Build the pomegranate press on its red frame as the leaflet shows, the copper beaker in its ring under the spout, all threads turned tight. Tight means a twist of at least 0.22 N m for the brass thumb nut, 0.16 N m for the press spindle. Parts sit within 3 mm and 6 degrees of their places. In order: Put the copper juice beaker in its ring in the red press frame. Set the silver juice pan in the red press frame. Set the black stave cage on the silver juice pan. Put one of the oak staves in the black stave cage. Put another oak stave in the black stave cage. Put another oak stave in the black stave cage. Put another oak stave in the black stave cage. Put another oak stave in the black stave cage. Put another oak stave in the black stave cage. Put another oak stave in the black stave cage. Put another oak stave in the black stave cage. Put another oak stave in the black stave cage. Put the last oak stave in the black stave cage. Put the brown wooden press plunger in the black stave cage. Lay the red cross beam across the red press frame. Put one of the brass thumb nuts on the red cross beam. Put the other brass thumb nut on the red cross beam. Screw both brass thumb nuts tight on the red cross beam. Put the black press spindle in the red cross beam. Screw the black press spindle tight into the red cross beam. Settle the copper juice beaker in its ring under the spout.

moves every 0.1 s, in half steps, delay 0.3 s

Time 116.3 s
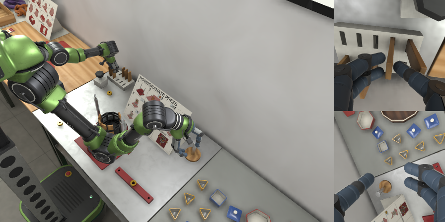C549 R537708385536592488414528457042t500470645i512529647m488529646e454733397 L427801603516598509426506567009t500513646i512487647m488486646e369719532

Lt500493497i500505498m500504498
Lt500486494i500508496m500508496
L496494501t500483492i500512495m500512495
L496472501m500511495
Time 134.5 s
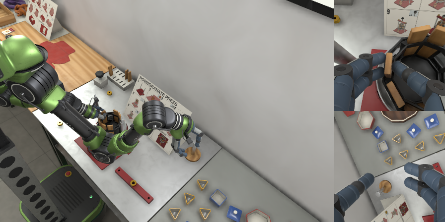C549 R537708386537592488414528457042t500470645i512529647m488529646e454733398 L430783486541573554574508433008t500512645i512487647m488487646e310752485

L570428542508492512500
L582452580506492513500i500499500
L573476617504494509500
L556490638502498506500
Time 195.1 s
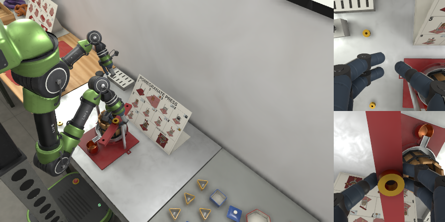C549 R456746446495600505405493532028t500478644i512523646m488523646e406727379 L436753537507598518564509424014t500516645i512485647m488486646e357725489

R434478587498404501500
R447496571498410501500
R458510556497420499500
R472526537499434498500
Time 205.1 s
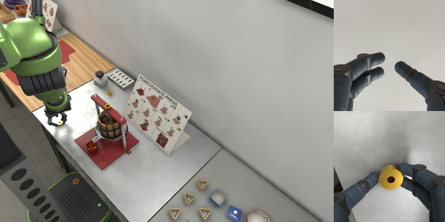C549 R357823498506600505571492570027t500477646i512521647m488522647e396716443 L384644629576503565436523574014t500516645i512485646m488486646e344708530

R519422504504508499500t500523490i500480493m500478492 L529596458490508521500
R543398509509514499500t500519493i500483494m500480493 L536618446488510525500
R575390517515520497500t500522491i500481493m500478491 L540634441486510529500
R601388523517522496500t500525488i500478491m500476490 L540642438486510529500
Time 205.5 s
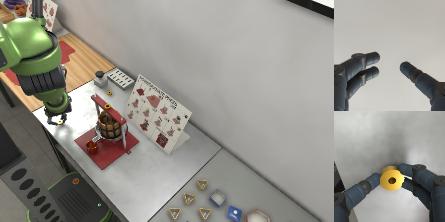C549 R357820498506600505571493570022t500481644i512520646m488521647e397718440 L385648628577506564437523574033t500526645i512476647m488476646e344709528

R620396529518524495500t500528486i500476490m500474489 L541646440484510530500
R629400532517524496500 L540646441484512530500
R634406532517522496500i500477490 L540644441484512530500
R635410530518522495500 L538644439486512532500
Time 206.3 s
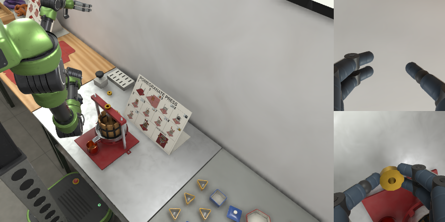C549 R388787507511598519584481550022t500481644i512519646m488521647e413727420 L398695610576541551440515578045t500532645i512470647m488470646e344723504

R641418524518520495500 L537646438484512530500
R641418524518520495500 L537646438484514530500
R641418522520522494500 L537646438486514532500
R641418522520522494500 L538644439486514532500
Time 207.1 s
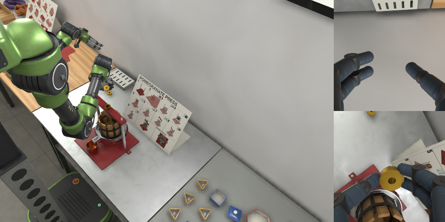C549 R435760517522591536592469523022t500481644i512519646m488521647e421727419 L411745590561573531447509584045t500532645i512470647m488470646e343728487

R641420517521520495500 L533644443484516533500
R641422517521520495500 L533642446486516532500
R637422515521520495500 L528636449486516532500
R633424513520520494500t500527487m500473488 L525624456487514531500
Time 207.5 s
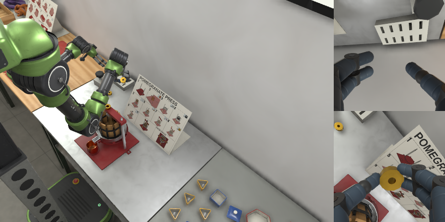C549 R459747521528586543593465509022t500481644i512519646m488521647e428726424 L417770580548585519453507588045t500532645i512470647m488470646e345728486

R623430512518518495500 L518610463487514531500
R612436510517516496500 L515596473488512528500
R596444509515514497500 L509582482490510521500
R581450508512512496500 L504568488495506513500
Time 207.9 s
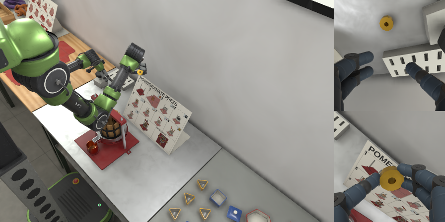C549 R482734524535579550593463494022t500481644i512519646m488521647e437722430 L422794572533594507460507591045t500532645i512470647m488470646e351726490

R554466504508508497500 L500544493
L498520497
hold
R498496497502502499500
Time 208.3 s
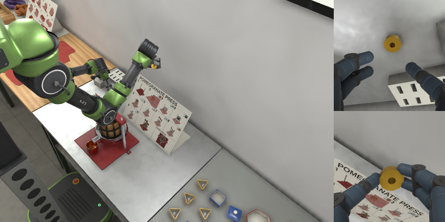C549 R500724526541574553591463483022t500481644i512519646m488521646e445718434 L424809568520598500464507593045t500532645i512470647m488470646e360722496

R496498498
hold
hold
hold
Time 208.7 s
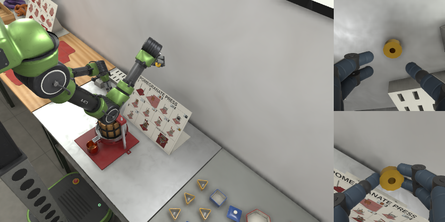C549 R503722527542573553590462480022t500481644i512519646m488521646e447717435 L424812568519598500464507593045t500532645i512470647m488470646e361721497

hold
L498498501
hold
hold
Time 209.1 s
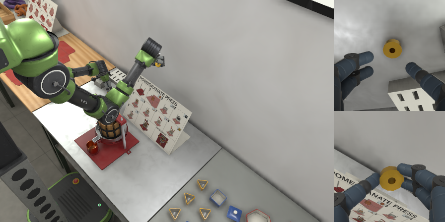C549 R503722527543573553590462480022t500481644i512519646m488521646e447717435 L424812568519598500464507593045t500532645i512470647m488470646e361721497

hold
R483502473497510507500 L494518499
R464506445495522513500 L490538500500498500500
R444512412492536523500 L489548498
R432514394490544528500 L493544497
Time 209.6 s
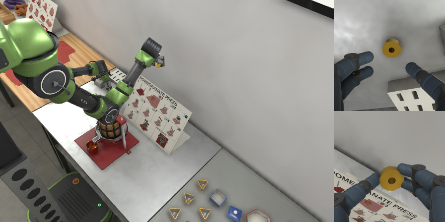C549 R503722527543573553590462479022t500481644i512519646m488521646e447717435 L424812568519598500464507593045t500532645i512470647m488470646e361721497

R424516380490550531500 L496536498
R421516375488554532500 L499530498
R421518372487556534500 L499520498
R421520372487556534500 L499510498t500496500i500504500m500503500
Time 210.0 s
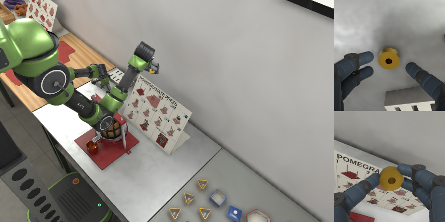C549 R495724513542581541589472463022t500481644i512519646m488521646e442721428 L423820569519598500464507593045t500532645i512470647m488470646e364719500

R421522372485556535500 Li500505500m500504500
R421524372486556536500 Lt500496500
R423528378486558536500 Lt500496500i500505500m500504500
R427532383486558536500 Lt500496500i500505500m500504500
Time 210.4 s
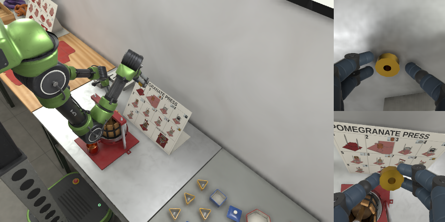C549 R482728491536590523577485438022t500481644i512519646m488521646e432727417 L423823569519598500464507593042t500531645i512471647m488471646e367717503

R434538395485556535500 Lt500496500i500505500
R444544408484554533500 L497500495498500501500t500496500i500505500m500504500
R456554429486550529500t500526488i500477490m500473487 Lt500496501i500505500m500504501
R468564450487544526500 Lt500496501i500505500
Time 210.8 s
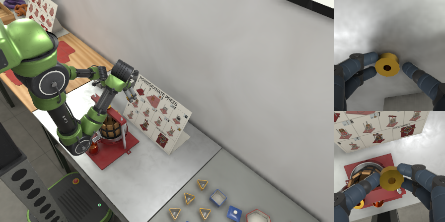C549 R469733471522597506556493417022t500481644i512519646m488521646e422730404 L423823569519598500464507593033t500527645i512477647m488476646e368717503

R481566472493530517500 L499502498500500500500t500501500i500500499m500504500
R491560487 L499498498m500505500
R497540495 L499482498t500498499i500502499m500501499
L498456497t500486496i500512497m500509497
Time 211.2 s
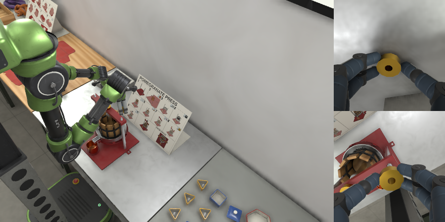C549 R462742459505600494532493405022t500480644i512519646m488521646e412730394 L423823569519598500464507593028t500524646i512480647m488479647e368716503

L498420487500506500500t500473489i500520493m500517493
L498388470501512502500t500468485i500526490m500523490
L499368442501518502500i500526489
L499362421501522502500t500472487i500527488
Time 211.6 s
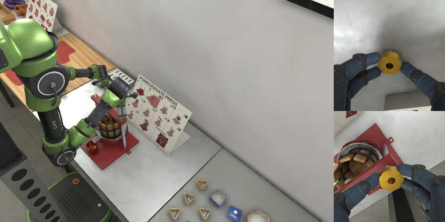C549 R462749458502600493528493404022t500480644i512519646m488521646e409729391 L423819569518598500464507593024t500522645i512480646m488482646e366718502

L499364403501522502500i500528488m500523490
L499370396501524502500t500473487
L498372392498524501500
L497376390498524501500
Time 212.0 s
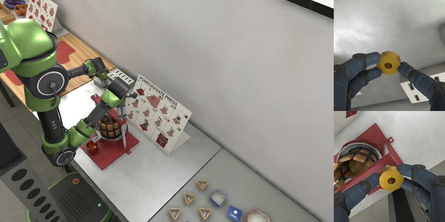C549 R461749458502600493528493404022t500480644i512519646m488521646e409729390 L422799559517598499473506596022t500520644i512480647m488483646e355725489

L496376389497524499500
L496378386497524499500
L495380384497524499500
L494382382499524498500
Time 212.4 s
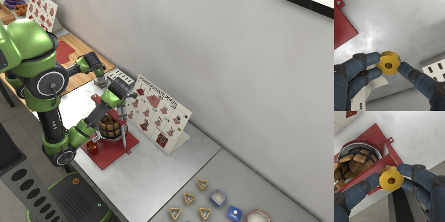C549 R461749458502600493528493404022t500480644i512519646m488521646e409729391 L422778542517599498486505599022t500520644i512480647m488483646e345729479

L494386382499524498500
L494392382499526498500
L494404385497528499500
L494420392497528499500
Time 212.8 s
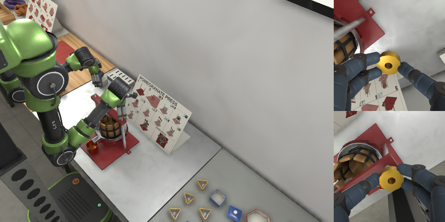C549 R461749458502600493528493404022t500480644i512519646m488521646e409729391 L422758523517598495499505600022t500520644i512480647m488483646e339730473

L494460410497528499500
L494500429498526501500
L495536455
L499548477
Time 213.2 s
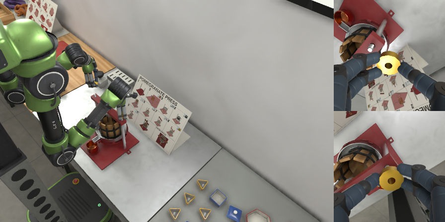C549 R461749458502600493528493404022t500480644i512519646m488521646e409729391 L421743505516598492515506599022t500520644i512480647m488483646e337730471

L500538493497502499500t500473488i500528487
L499522498
hold
hold
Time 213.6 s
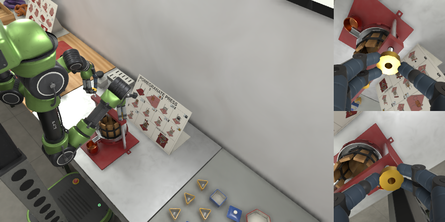C549 R461749458502600493528493404022t500480644i512519646m488521646e409729391 L421748497515598490524506597022t500520644i512480647m488483646e333730470

hold
R497502499497500502500
R497506502
R498508504495500503500
R498510504
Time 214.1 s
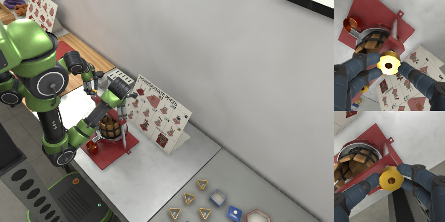C549 R461749458502600493528493404022t500480644i512519646m488521646e409729391 L421749497515598489524507597022t500520644i512480647m488483646e332730470

R498512501
R497518499
R498520497 Lt500474488i500529486m500522490
R498518497
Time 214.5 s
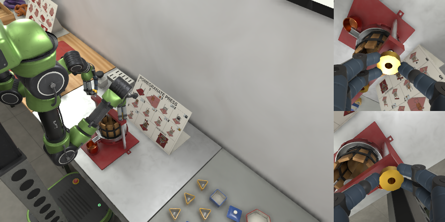C549 R461751459501600491528491404022t500480644i512519646m488521646e410730392 L421749497515598489524507597022t500520644i512480647m488483646e332730470

hold
R497504499
hold
hold
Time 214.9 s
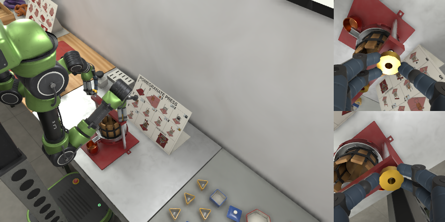C549 R461754458501600491528491404022t500480644i512519646m488521646e409729391 L421749497515598489524507597022t500520644i512480646m488483646e332730470

L501498497502500503500
L502500496502500506500
hold
L501504497
L499510498
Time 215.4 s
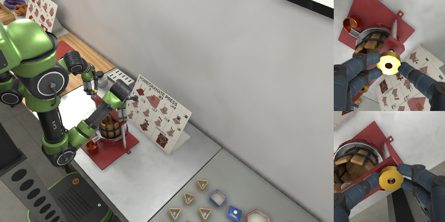C549 R461754459501600491528491404022t500480644i512519646m488520646e409729390 L421749497514598489524507597022t500520644i512480646m488483646e332730470

L497516499
L497518499
L497518499
hold
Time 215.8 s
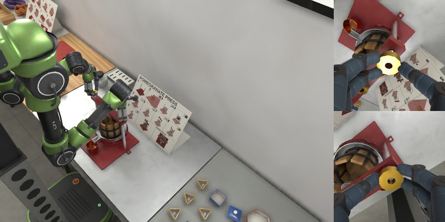C549 R461754459501600491528491404022t500480644i512519646m488520646e409729390 L421751497512599490523507597022t500520644i512480646m488483646e334730470

hold
hold
R499498498500540500500 L499500498500544500500
R501498497500580500500 L499498498501588502500t500474489i500529485m500521491
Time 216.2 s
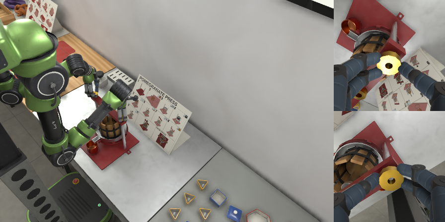C549 R461754459501600491528491404022t500480644i512519646m488521646e409729390 L421753497512599490523507597022t500521644i512480646m488483646e332730470

R501498497500614500500 L498498497500624500500
R499498496500618500500t500520492i500483493m500479491 L498500497502626499500t500480493i500523490m500516494
R499498496501586497500t500507498i500494498m500492498 L499500498501592497500t500493498i500508498m500506498
R499498498501548497500t500499500i500501500m500501500 L499500498501552497500t500500499i500499500m500499500
